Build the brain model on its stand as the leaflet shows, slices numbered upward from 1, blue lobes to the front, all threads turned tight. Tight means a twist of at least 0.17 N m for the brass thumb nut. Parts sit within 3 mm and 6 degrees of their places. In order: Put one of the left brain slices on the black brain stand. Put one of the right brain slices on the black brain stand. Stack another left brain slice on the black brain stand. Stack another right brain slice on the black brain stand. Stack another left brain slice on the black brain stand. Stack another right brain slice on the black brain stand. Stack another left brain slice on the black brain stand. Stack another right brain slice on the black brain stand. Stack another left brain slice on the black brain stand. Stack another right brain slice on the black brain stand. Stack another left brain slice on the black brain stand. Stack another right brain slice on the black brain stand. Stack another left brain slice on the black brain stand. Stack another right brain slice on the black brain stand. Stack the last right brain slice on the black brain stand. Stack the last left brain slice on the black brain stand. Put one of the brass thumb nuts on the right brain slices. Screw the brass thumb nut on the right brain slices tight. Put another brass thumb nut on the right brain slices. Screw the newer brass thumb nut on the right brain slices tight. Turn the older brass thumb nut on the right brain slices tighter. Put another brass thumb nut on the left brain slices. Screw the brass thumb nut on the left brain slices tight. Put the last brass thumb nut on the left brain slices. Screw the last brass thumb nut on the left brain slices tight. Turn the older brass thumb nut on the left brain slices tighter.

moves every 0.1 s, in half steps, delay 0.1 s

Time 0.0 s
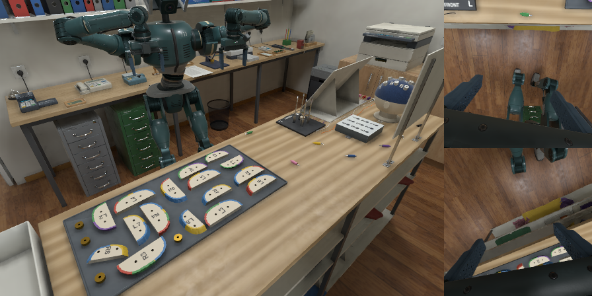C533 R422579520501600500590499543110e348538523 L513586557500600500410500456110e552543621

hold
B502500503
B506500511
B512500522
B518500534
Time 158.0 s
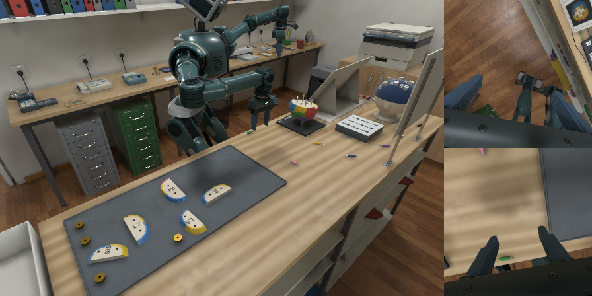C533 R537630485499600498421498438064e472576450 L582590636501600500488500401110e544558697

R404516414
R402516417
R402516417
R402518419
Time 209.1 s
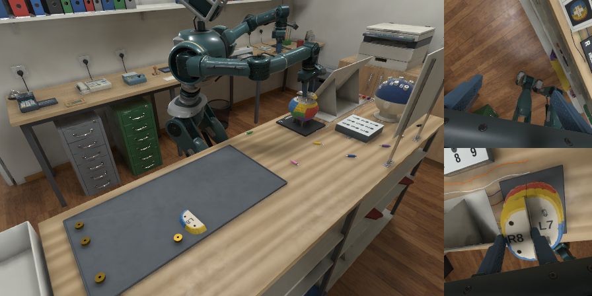C533 R605617547515598511423518439042e536570498 L582590634501600500488500401110e543558696

R500510500
R500510500
R500510500
R500510500
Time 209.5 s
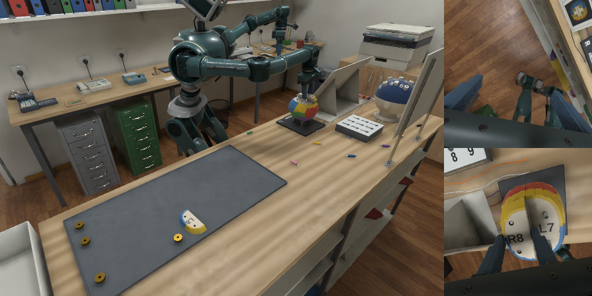C533 R605620547515598511423518439042e536571498 L582590634501600500488500401110e543558696

R500510500
hold
hold
hold
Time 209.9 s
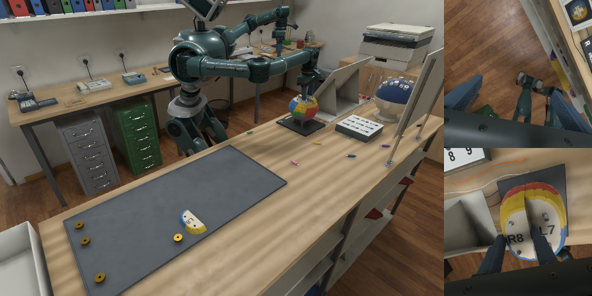C533 R605621546515598511423518439042e536572498 L582590634501600500488500401110e543558696

hold
R500500500500500500514
hold
hold
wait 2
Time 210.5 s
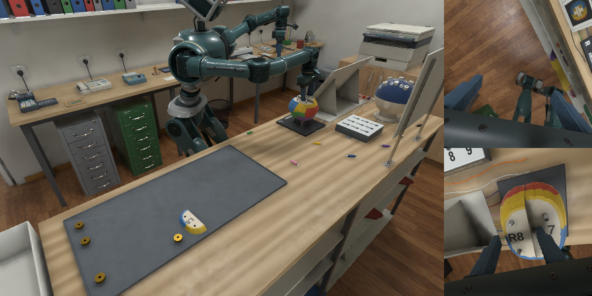C533 R605621546515598511423518439056e536572498 L582590634501600500488500401110e543558696

R498484498
R492466494
R469466475
R439482452
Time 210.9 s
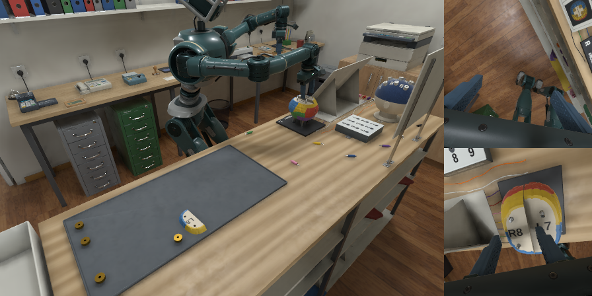C533 R604617545515598511423518439056e535571497 L582590634501600500488500401110e543558696

R416494432
R406498422
R404502414500500502500
R410510408500500504500
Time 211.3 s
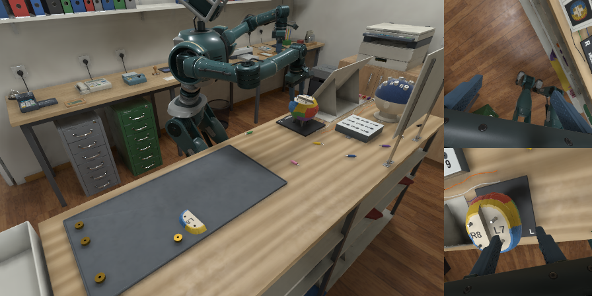C533 R585615530516598511423519439056e524570477 L582590634501600500488500401110e543558696

R417516402498498504500
R421520400498498504500
R423522398498498506500
R423522396498498506500
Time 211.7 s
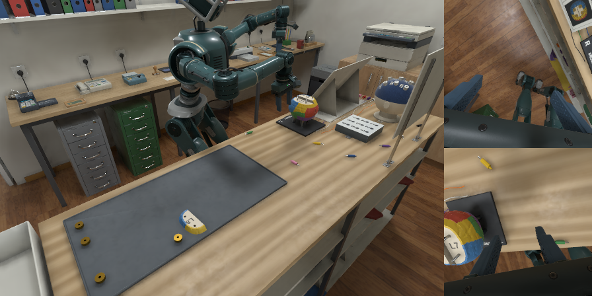C533 R567618509514599510423517438056e504573459 L582590634501600500488500401110e543558696

R425522396496498504500
R425522398496498504500
R425520398
R425520398498498504500
